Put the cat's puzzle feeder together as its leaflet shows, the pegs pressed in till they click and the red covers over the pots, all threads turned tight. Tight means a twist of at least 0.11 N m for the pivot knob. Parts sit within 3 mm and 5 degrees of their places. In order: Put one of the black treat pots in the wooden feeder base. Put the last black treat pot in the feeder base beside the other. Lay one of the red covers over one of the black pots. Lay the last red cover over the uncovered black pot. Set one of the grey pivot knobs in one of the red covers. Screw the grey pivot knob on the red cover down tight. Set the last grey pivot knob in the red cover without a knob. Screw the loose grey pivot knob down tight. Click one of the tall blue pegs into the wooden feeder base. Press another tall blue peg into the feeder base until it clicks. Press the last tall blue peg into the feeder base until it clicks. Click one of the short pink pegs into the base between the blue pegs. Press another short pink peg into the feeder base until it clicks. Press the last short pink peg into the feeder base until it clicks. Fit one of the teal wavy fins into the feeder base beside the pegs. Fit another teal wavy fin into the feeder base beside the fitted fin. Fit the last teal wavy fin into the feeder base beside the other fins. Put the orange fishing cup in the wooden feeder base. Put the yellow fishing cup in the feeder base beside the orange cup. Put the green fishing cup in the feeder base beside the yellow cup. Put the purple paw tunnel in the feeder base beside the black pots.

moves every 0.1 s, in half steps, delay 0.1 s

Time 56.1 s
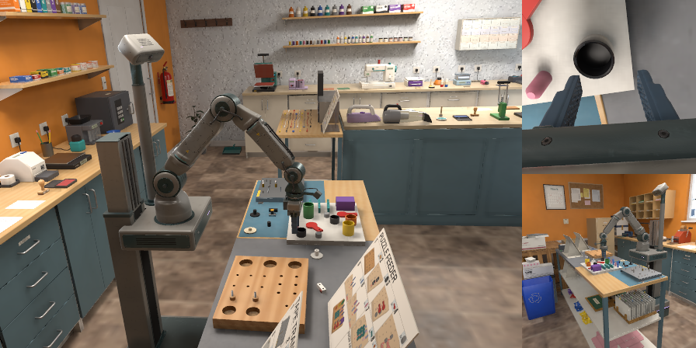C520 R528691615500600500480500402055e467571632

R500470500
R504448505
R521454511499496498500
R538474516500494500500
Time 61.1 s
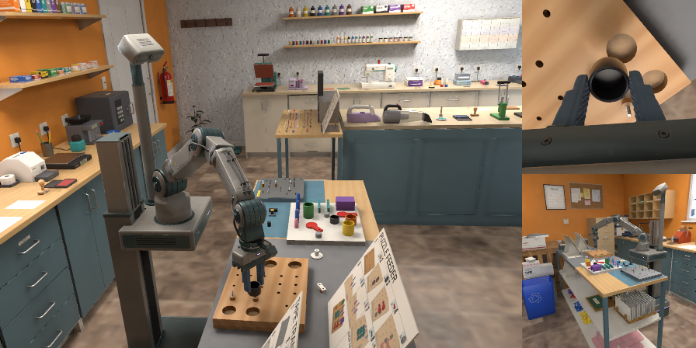C520 R490679502500600500426501433039e454591578

hold
hold
hold
R499514496502500499500
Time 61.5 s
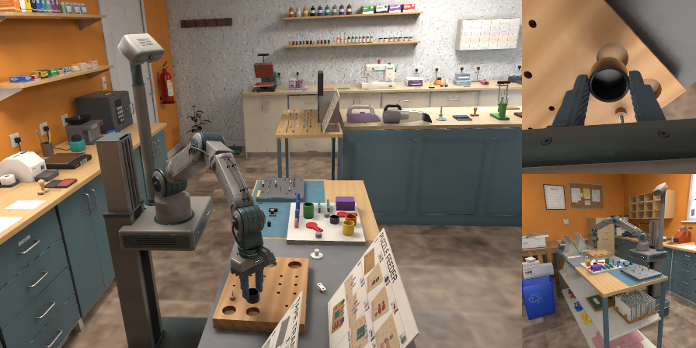C520 R489682500500600499425500434039e455593576

R497528490
R498534491
R500530497
R500518500
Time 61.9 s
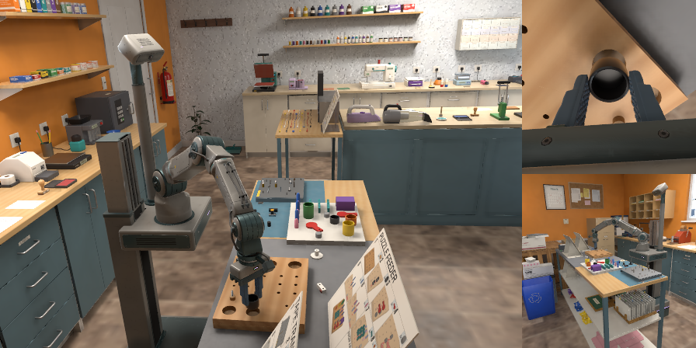C520 R489687499500600500425500434039e455597574

R500506500
hold
hold
hold
R500500500
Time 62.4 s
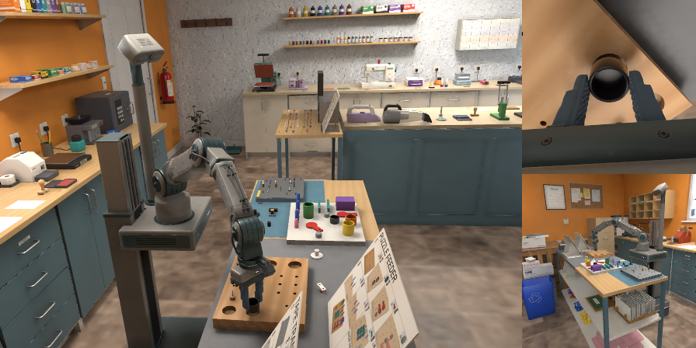C520 R489689499500600500425500434039e455597574

R500504500
R500508500
R500510500
R500510500
R498508501
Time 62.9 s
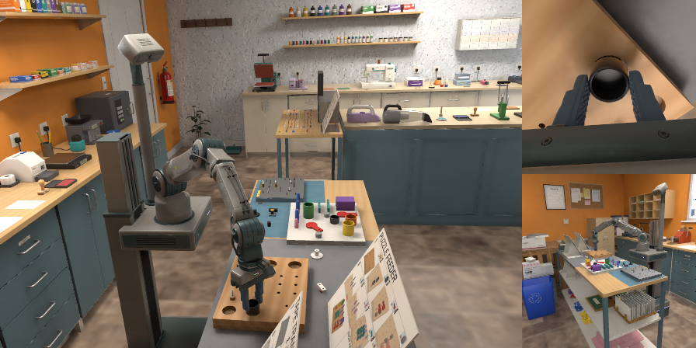C520 R489691499500600500425500434039e455598573

R498506501
R501504502
hold
R503502500
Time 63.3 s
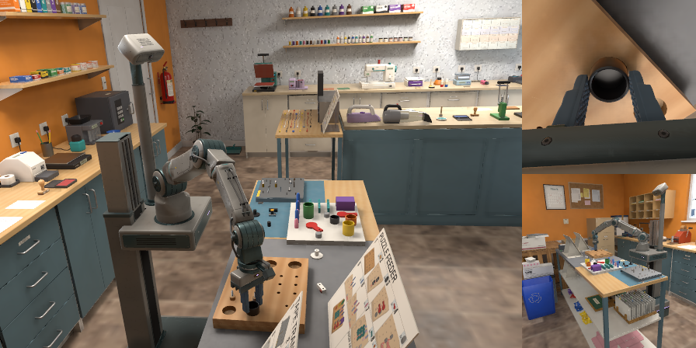C520 R489692499500600500425500434039e456598573

R502502499
hold
R499502498
hold
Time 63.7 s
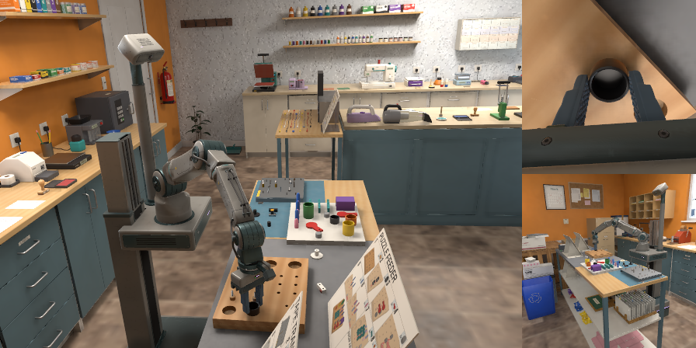C520 R489692499500600500425500434039e456599573

R498502501
R500504503
R501508502
R500510500
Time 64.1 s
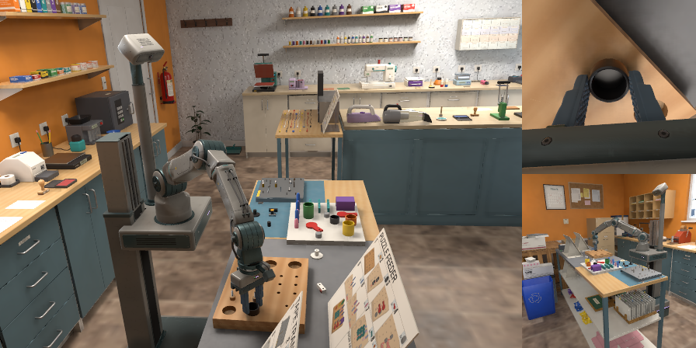C520 R489693499500600500425500434039e456599573

R500512500
R500508500
hold
hold
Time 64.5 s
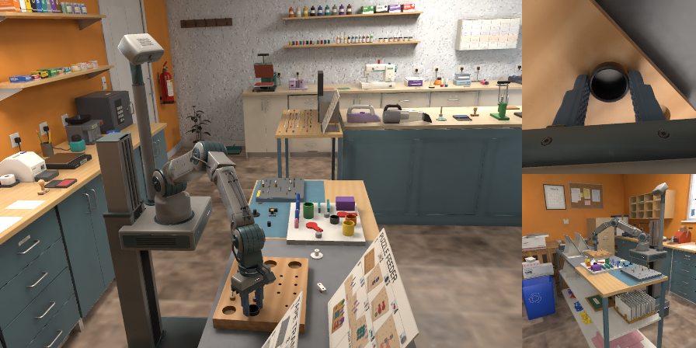C520 R489695499500600500425500434039e456600572

R500502500500500500511
hold
hold
hold
R500492500
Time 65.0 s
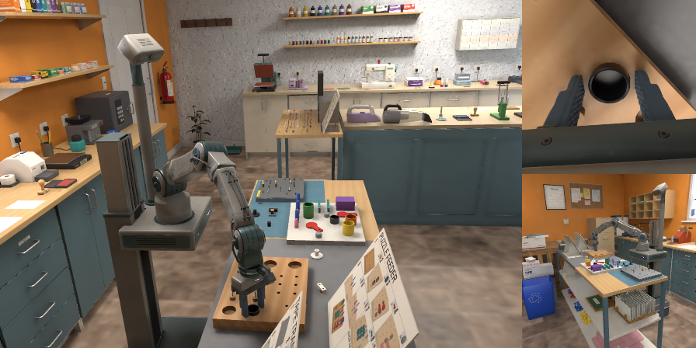C520 R489695499500600500425500434050e456600572

R500468500
R502444506
R515430529e506460536
R531434555e512450551
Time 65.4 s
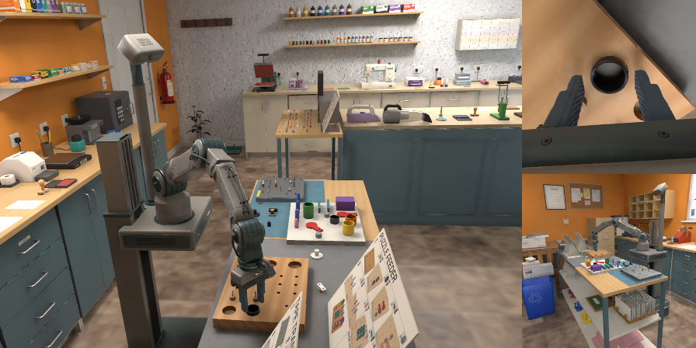C520 R489687500501600500425500434050e456594576

R544456578
R549480588
R552494594
R553498596
